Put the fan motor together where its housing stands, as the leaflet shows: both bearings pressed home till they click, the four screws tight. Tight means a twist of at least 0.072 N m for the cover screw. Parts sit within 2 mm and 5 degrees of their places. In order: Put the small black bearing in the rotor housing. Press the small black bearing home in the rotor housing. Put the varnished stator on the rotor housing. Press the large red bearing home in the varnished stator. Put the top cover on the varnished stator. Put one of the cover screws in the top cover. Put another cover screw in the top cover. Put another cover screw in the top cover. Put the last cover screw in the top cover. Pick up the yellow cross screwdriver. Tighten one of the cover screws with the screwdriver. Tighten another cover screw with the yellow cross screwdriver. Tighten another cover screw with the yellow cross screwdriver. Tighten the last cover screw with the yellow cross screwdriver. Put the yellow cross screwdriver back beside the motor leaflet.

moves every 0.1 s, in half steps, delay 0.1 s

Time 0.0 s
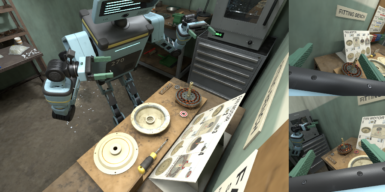C544 R464593392597507522521503402110e388663389 L587595470525507403403504475110e563661555

hold
R500494500e489490501 L500494500
R498480501e470472503 L498480501e499480503
R497462503497500499500e461450507 L499462503499500498500e498464505
R497450503e460436505 L499448503e500452504
R499440503e463428502 L499438503497500499500e504442505
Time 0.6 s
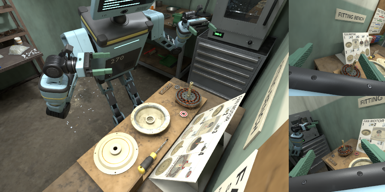C544 R464586393597506522522502402110e383656389 L587589470525506403403504475110e563656556

R500446500500500500500e471434505 L498444501e500446504
R498452501499500498500e477444513 L498452501e495452504
R498460501e482450517 L498460501e492458502
R500462500e481448516 L501460502e490458502
R502466499e477448517 L502466499e489458505
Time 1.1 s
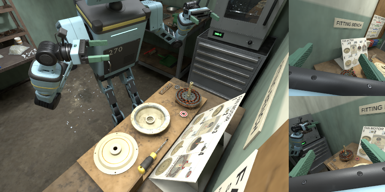C544 R464572393597506522522501402110e376639391 L587575471525505403403504475110e563642556

R503476497503500501500e475454523 L503478497503500501500e484464508
R502494495503500503500e476468524 L502496495503500503500e479478507
R502506495e483484515 L503506497
hold
hold
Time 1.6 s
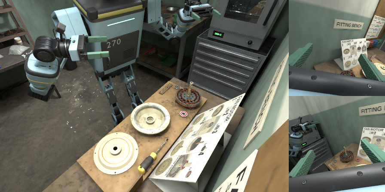C544 R464570392597507522522503402110e370629396 L587572470525508403403503476110e559635558

hold
hold
B500498501
B501495502
B502490504
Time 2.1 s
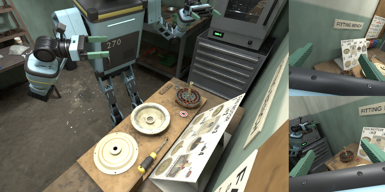C544 R464569392597507522522503402110e370629396 L587572470525507403403503475110e559635558

B503485506
B504480508
B505476509
B505472510
B506469512
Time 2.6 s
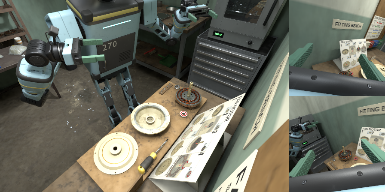C544 R460569385597507525524503403110e366629387 L581572466527507404404503473110e552635554

B507467513
B507465514
B507464514
B507463515
B507463515
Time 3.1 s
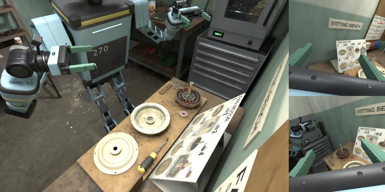C544 R453569371595507529529503404110e360629369 L570572458532507406405503468110e537635545

B507463514
B507465513
B507467513
B507469513
B506472511
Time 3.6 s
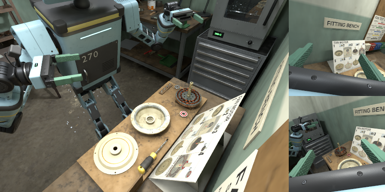C544 R447569357594507534534503406110e354629350 L559572450537507407407503463110e521635534

B505476509
B504480508
R502498504 B503484507
B502488505
B501493502
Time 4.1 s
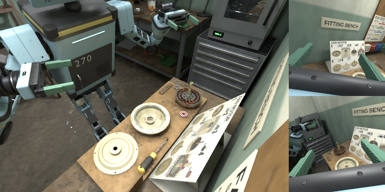C544 R444569348593506537537503407110e350629337 L553572445540507409408503460110e511635527

hold
hold
hold
hold
hold
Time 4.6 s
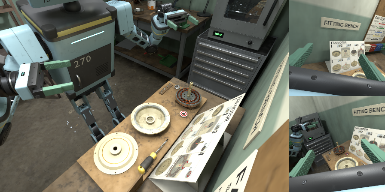C544 R444569348592507538537503407110e350629335 L552572444540507409408503460110e510635526

hold
hold
R504514498499504503463 L502514499503498503460
R508530494501508506500 L504530498507496506460
R514552491501512511500 L504552498512494508460
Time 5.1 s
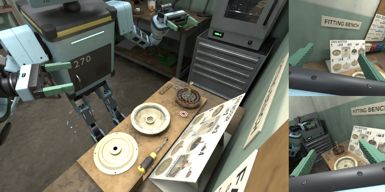C544 R444571347593508536536503407095e349630335 L552574444541509409409503459099e510635526

R519572489498516514500 L505570497516494510463
R524592485498522519500 L506590495520492515500
R527602483499524521500 L506602495523488516500
R527606483499526521500 L502610495525488517500
R527606481499526521500e492524530 L500610496525488517500
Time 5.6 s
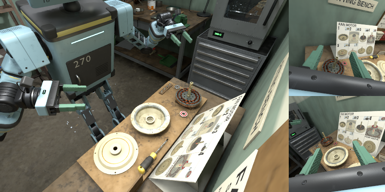C544 R450594343596523519518506402073e343633342 L554596443546530416412500452056e502639529

R527606481499526521500e501528530 L497610497525488517500
R527606481497526521500e510530531 L494608496525488517500
R525606482498526523500 L492608497526488519500
R523606483499526522500 L492608497526488519500
R525606482499526521500 L490608498525488517500
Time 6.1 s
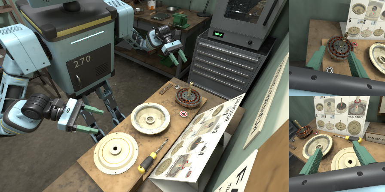C544 R458622338591541496493506400073e343641350 L552626442547556432418498442055e495642531

R523604483497524521500 L490602498523488516500
R520594486499522521500 L490592498523490516500
R516580488499520516500 L491576500519492513500
R514560491499516512500 L492556502513494509500
R508540494500510509500 L494538501510496507500
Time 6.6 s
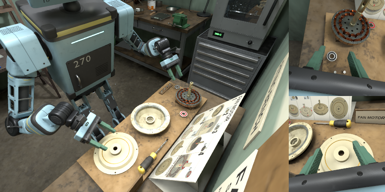C544 R463647334580555477472501404073e351651361 L550651442544574449424499435055e492645529

R505518496 L498518501
L500506500
hold
hold
L505510497
L511524495
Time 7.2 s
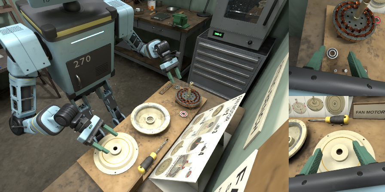C544 R464651333578557475469500405073e354652363 L549654442543576452425500434055e491646528

L515540495
L515550495
L509546496500498500500
L504532498
L500516500
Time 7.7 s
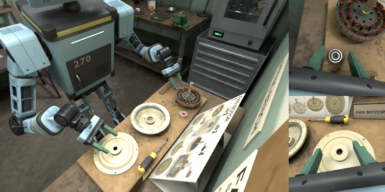C544 R464651333578557475469500405073e354652363 L553665441543576452426500433055e488648528

hold
hold
hold
L500500500500500500460
L500500500500500500460
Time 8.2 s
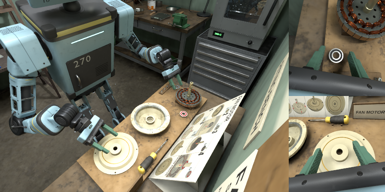C544 R464651333578557475469500405073e354652363 L553667441543576452426500433054e487648528

L500500500500500500460
L500500500501500502466
hold
hold
L500494500
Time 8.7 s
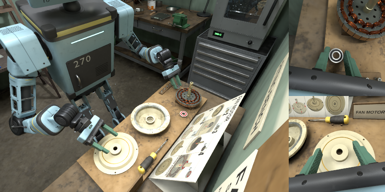C544 R464651333578557475469500405073e354652363 L553667441543577452426499433034e488648527

L500482500
L496462491
L485440478
L473430462500502500500
L463426449
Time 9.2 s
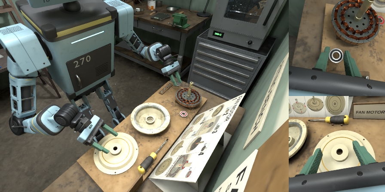C544 R464651334578557475469500405073e354652363 L551657437543577452426500433034e492648525

L453438436
L445458424
L440476413e539502422
L439488411500502500500e551484434
L437496412e555476437
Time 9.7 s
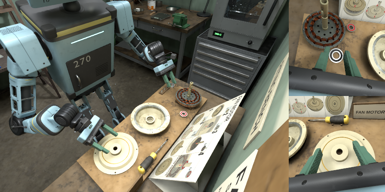C544 R464651333578557475469500405073e354652363 L537644417543577452425500434034e503649507

L438500414498502501500e549476431
L435502413e545474422
L435504413499502503500e535472413
L437506412e532466412
L438512414e528460412
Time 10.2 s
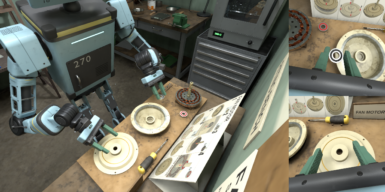C544 R464651333578557475469500405073e354653363 L521645393542577452425500434034e516642486

L443524420500502500500e523460421
L449534429e515464433
L461538450501502502500e508474455
L479534474e506484480
L492524493e505492497
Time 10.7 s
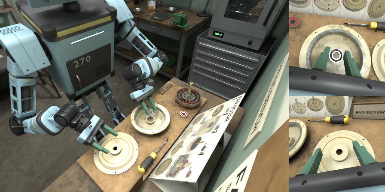C544 R464651333578557475469500405073e354652363 L508652375542577452424500435034e521632467

Le503498503
hold
L500500500
hold
L499506498
L500516496e504496500
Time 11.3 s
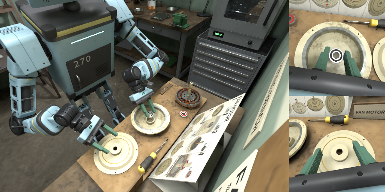C544 R464651333578557475469500405073e354652363 L508654375542577451424500435034e522631466

L500526496e509490500
L501528497e512488501
L501526497e510490502
L499520498e507494501
L500512500e504496500
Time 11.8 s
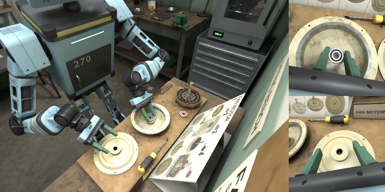C544 R464651333578557475469500405073e354653363 L508661374542577451424500435034e523630466

hold
hold
hold
L500500500500500500514
L500500500500500500508
hold
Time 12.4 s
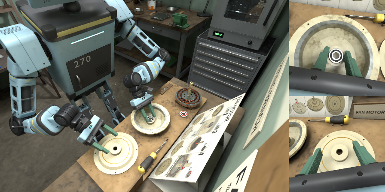C544 R464651333578557475469500405073e354653363 L508662374542577451424500435043e524629466

hold
L500498500
L500494500
L500492500
hold
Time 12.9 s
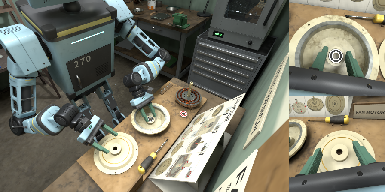C544 R464651333578557475469500405073e354653363 L508661374542577451424500435042e524629466

hold
hold
L500500500500500500471
hold
hold
hold
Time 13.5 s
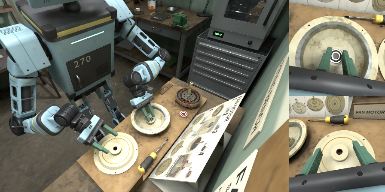C544 R464651333578557475469500405073e354653363 L508661374542577451424500435017e524629466

L500504500
L500508500
L500512500
L500514500e503496501
L500514500e504494500
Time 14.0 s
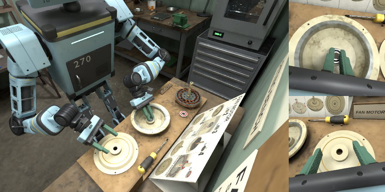C544 R464651333578557475469500405073e354653363 L508662374542576451424500435013e524629466

hold
L500508500
L500498500
L500492500
R500498500
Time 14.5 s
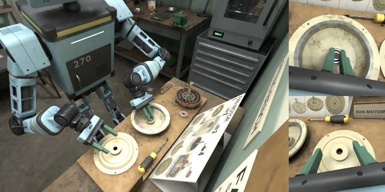C544 R464651333578557475469500405073e354653363 L508662374542576451424500435013e525628466

hold
hold
hold
L500486500500500500532
L500470500
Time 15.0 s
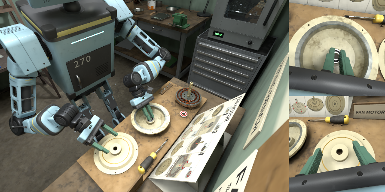C544 R464651333578557475469500405073e354653363 L508661374542577451424500435013e525628466

L503446503e515474491
L507424506499500498500e530446488
L512406508497502497500e534436488
L512398508497502497500e535428490
L511398510e533426489
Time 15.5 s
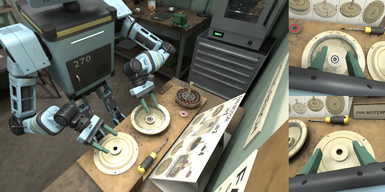C544 R464651333578557475469500405073e354652363 L509642375542575449424500436045e530618463

L513392509497500497500e527424492
L513394509497500497500e526418495
L513394509497500497500e522418496
L514392511497500497500
L517396512497502497500e508454498
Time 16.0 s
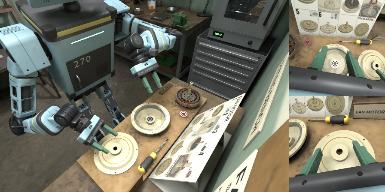C544 R464651333578557475469500405073e354653363 L513613377544572447423499436045e538596462

L526400519497502497500e510462511
L538410531496500495500
L556428545496500495500
L569454558496502495500
L577476566
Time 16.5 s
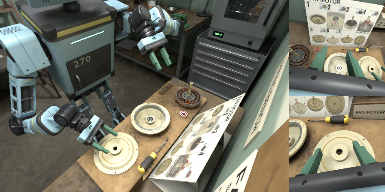C544 R464651333578557475469500405073e354653363 L523589386546569443422499437045e541585468

L581492570497500497500
L583504570497500497500
L579514567497502497500
L572534561496502495500
L563558555494500496500
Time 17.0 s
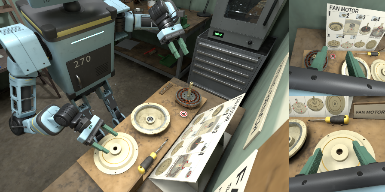C544 R464651334578557475469500405073e354653363 L544589405547565440421500438045e543588499

L547580540495500498500
L531594528497502497500e472514577
L518600516497502497500e476514557
L515602513497500497500e478518543
L514606511497500497500e481522535
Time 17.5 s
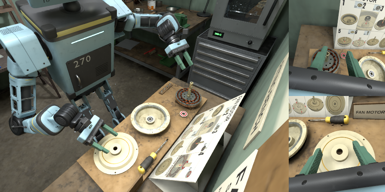C544 R464651333578557475469500405073e354652363 L554613414548561437421499439045e536592522

L514604511497502497500
L512598512497502497500
L510584511495500498500
L508562507497500499500
L504538505
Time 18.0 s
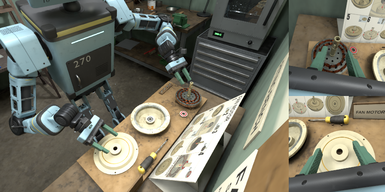C544 R464651334578557475469500405073e354652363 L558638417549558435421499439045e531599529

L503516501
L500506500
hold
hold
L507504490
L515508480
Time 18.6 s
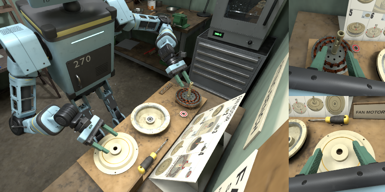C544 R464651334578557475469500405073e354652363 L558642417549558435420500439045e531600529

L526516466499500498500
L533522458e512526459
L529522462e511520462
L520514476
L508508490
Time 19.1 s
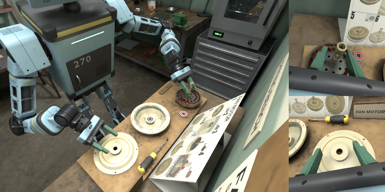C544 R464651333578557475469500405073e354653363 L565647408550557435420500440045e533606521

hold
L500500500
hold
L500500500498500501460
L500500500498500501460
L500500500500500500460
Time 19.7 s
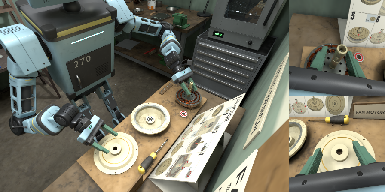C544 R464651333578557475469500405073e354653363 L566647407550557434420500439038e533607520

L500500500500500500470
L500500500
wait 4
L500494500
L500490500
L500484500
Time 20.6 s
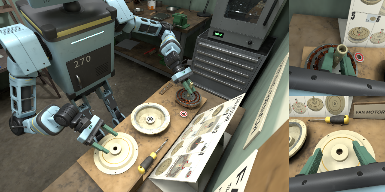C544 R464651333578557475469500405073e354653363 L566647407550557435420500439017e533607520

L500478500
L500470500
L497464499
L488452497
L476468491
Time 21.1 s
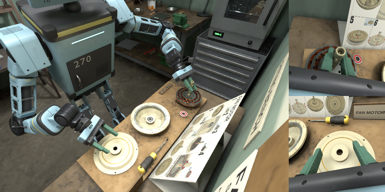C544 R465650333578557475469500405073e354653363 L566642407550556434420499440020e534605520

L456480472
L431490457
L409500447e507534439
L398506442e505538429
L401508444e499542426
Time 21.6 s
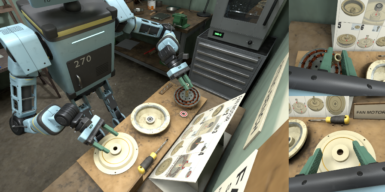C544 R465651334578557475469500405073e354653363 L555635400551556435421501439021e536608512

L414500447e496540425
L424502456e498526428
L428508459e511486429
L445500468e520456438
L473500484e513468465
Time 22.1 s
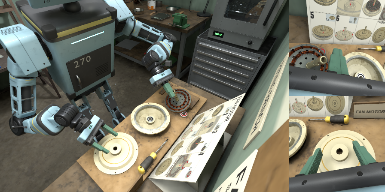C544 R464651334578557475469500405073e354653363 L533636386550557434420500439000e537614492

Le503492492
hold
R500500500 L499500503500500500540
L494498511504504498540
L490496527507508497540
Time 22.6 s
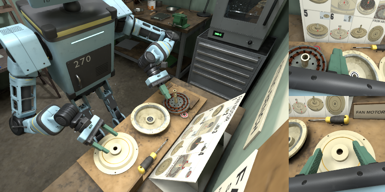C544 R464651334578557475469500405073e354653363 L530636384550557434421499439003e538610488

L486492546510514493527
L487490561515520491500
L498496567520526491500
L515506561520526491500
L535518548519526489500
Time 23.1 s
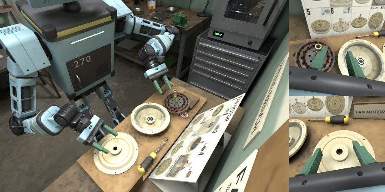C544 R464651333578557475469500405073e354653363 L527634397543562434413511453045e540604501

L547524535517524490500
L541520523513516494500
L526512514507510497500
R500500500 L511506506
hold
